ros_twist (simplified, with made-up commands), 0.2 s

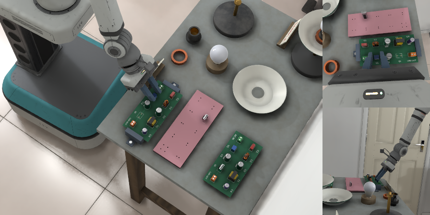R 525 -152 858, 57 -4 -82, -8 -100 -1, 22. Camera 883 -785 2357, -19 37 -91, 87 50 2

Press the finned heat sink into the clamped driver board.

twist: {linear: {x: 0.030, y: 0.002, z: 0.116}, angular: {x: -0.08, y: -0.10, z: -0.07}}
gripper: {position: 0.022}
